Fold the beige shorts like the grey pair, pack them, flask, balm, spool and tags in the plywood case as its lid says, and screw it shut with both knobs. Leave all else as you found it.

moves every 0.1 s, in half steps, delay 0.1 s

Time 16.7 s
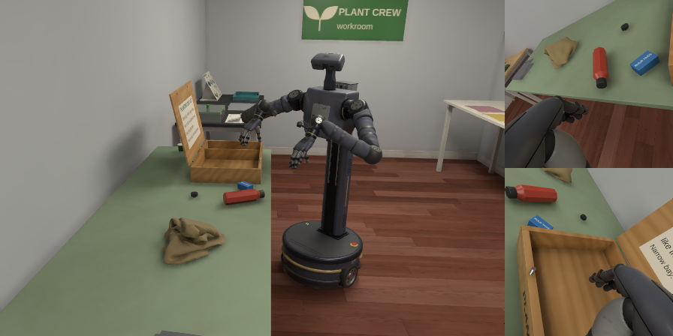C519 R501654804500600500427500432096t515488623i521606624m504606625r487607622l472604602e494636892 L559657723500600500573500568096t515512623i521394624m504394625r488393622l472396602e647644720

hold
L497496499499504503500
L493492499499510507500
L487488497499518512500
L482482496499524516500
L479480495498528519500
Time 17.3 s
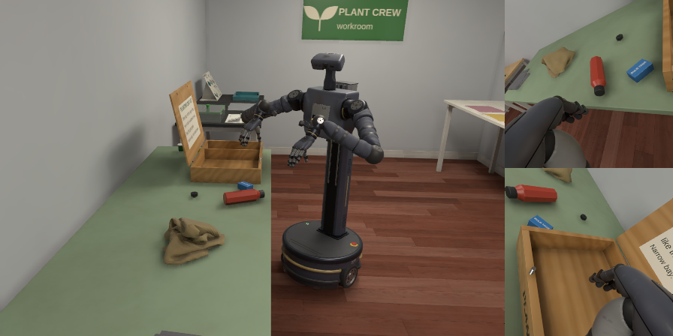C519 R501654804500600500427500432096t515488623i521606624m504606625r487607622l472604602e494636892 L556655723492600500581506559096t515512623i521394624m504394625r488393622l472396602e650644720

L478480496498530519500
L479480493498530519500
L479480493498530519500
L477480494498530519500
L477478494499530521500
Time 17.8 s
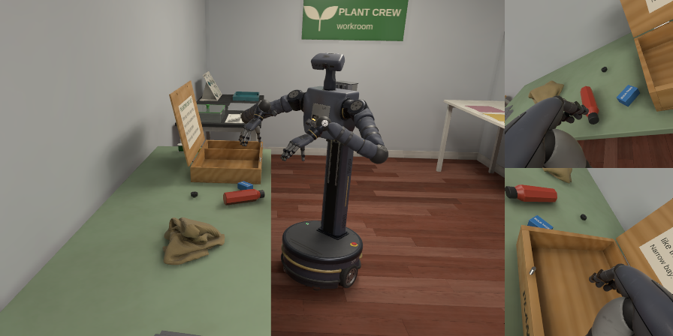C519 R501654804500600500427500432096t515488623i521606624m504606625r487607622l472604602e494636892 L549649721476597503592522533096t515512623i521394624m504394625r488393622l472396602e655644721

L479478493497528521500
L479480495496528520500
L478482496498530519500
L477480494498530519500
L476480492498530519500
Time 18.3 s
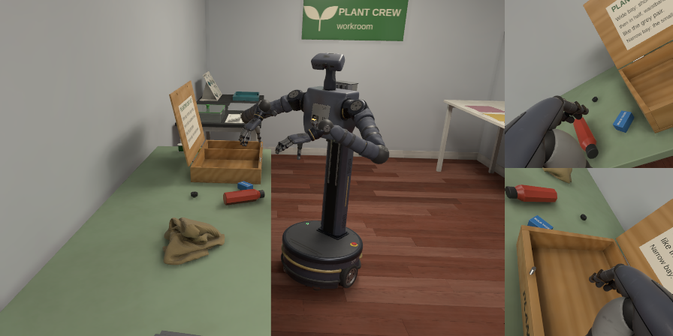C519 R501654804500600500427500432096t515488623i521606624m504606625r487607622l472604602e494636892 L542643720460591510592539507096t515512623i521394624m504394625r488393622l472396602e655644721

L476480492498530519500
L479480493499530521500
L479480493499528521500
L476480492496528520500
L476480492496530520500
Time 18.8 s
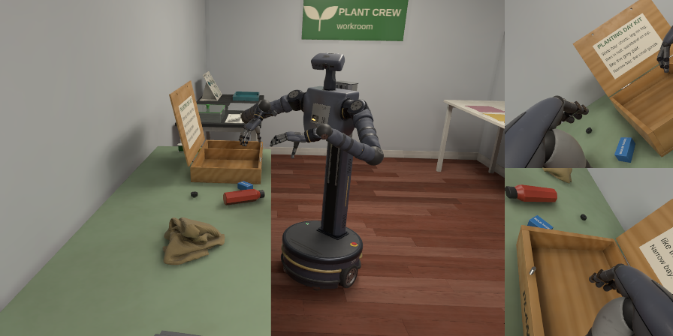C519 R501654804500600500427500432096t515488623i521606624m504606625r487607622l472604602e494636892 L536638718449583521582555483096t515512623i521394624m504394625r488393622l472396602e647647722

L477482494498530519500
L476482492498530519500
L479484493496526515500
L482486496497520513500
L490490498499512507500
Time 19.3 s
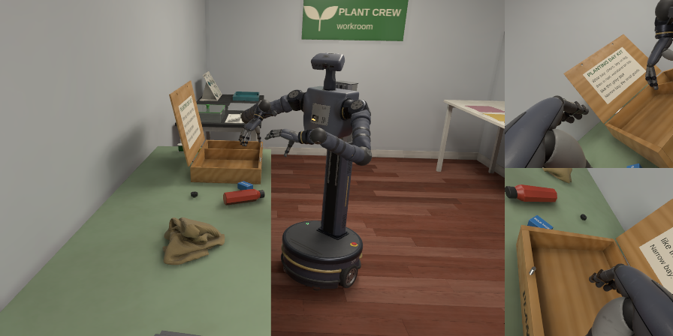C519 R501654804500600500427500432096t515488623i521606624m504606625r487607622l472604602e494636892 L529633717443575534565566463096t515512623i521394624m504394625r488393622l472396602e633647723

hold
hold
hold
R500496500 L500498500
R500488500e500488500 L500490500e504488498
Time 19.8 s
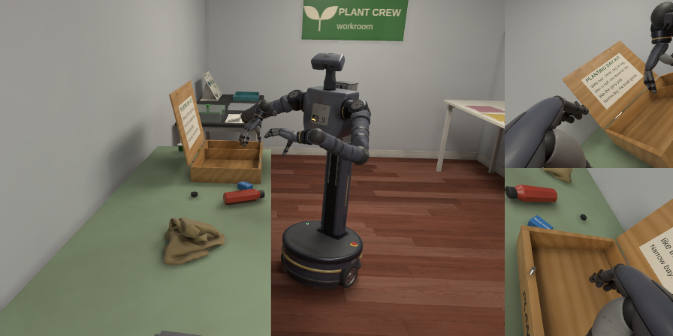C519 R501654804500600500427500432096t515488623i521606624m504606625r487607622l472604602e494636891 L529632717443575535564567462096t515512623i521394624m504394625r488393622l472396602e632646723

R500478500e500476500 L501478502e504476500
R501468502e501466502 L501466502e503466501
R501458502e500460500 L500458500e500460500
R500448500e498456496 L500448500e499454498
R500448500e497454495 L500448500e499454498
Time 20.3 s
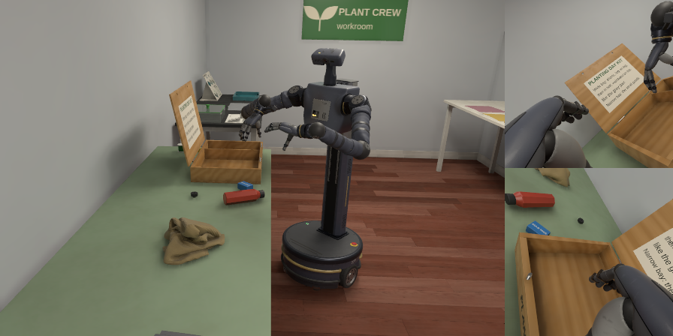C519 R501644804500600500427500432096t515488623i521606624m504606625r487607622l472604602e494627891 L529622717443575535564567462096t515512623i521394624m504394625r488393622l472396602e632637722

R500458500e500458500 L500456500e500458500
R500458500e500458500 L500458500e500458500
R500460500e500460500 L500460500e501460502
R500460500e500460500 L500460500e502460499
R501462502e500462500 L500462500e503462501
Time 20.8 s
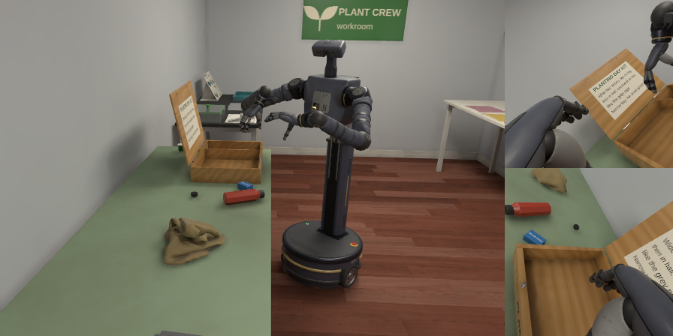C519 R501633804500600500427500432096t515488623i521606624m504606625r487607622l472604602e494616891 L529611717443575535564567462096t515512623i521394624m504394625r488393622l472396602e632625722

R501462502e500462500 L502462499e501462502
R500460500e500460500 L502460499e501462502
R500460500e500460500 L501460502e501460502
R502460499e500458500 L498460501e500460500
R502460499e500460500 L500460500e500460500
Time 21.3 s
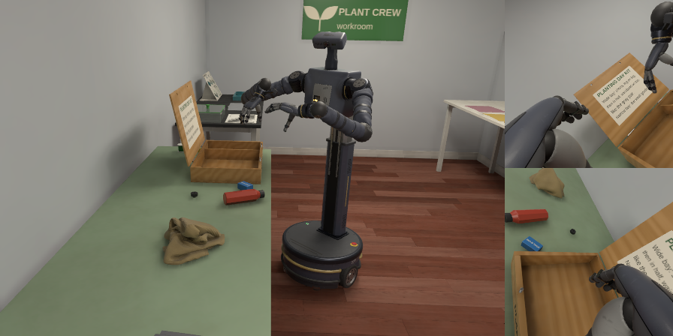C519 R501622804500600500427500432096t515488623i521606624m504606625r487607622l472604602e494605891 L529600717443575535564567462096t515512623i521394624m504394625r488393622l472396602e632615722

R500460500e500460500 L500460500e500460500
R500458500e500460500 L500458500e500460500
R500458500e500460500 L500458500e500460500
R500460500e501460502 L500460500e501460502
R500460500e501458502 L501460502e503460501
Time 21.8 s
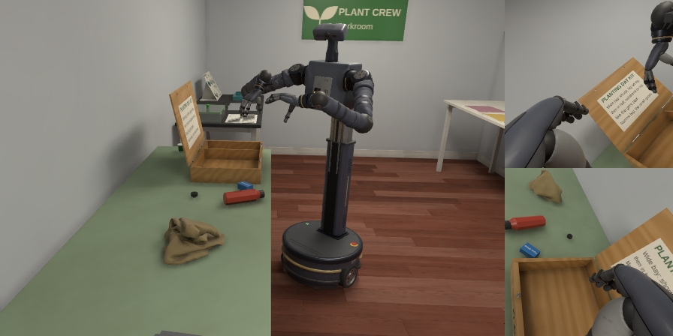C519 R501611804500600500427500432096t515488623i521606624m504606625r487607622l472604602e494594891 L529589717443575535564567462096t515512623i521394624m504394625r488393622l472396602e632604722

R501462502e502458504 L500462500e503460501
R501470502e503462505 L500470500e504464503
R500482500e502474504 L500482500e504476503
hold
L500498500
